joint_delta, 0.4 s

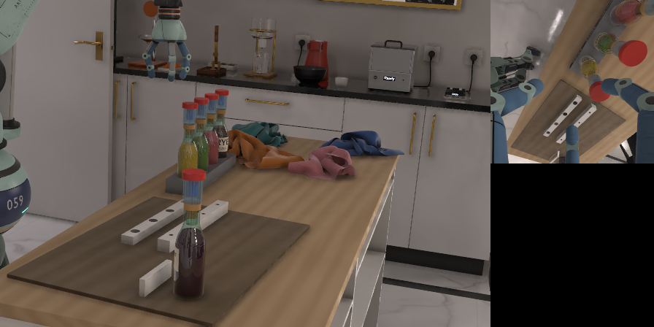R joints -57 24 85 -7 69 60, 305 432 322, 4 -4 -100, 100 0 4, 80, tips 0 -48 146, 42 24 146, -42 24 146. Torso joints 319. Base. Camera 1033 -1460 604, -25 94 -25, 96 27 6

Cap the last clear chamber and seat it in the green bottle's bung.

R499474528501502500501t500500500i500500500m500500500 B500500500
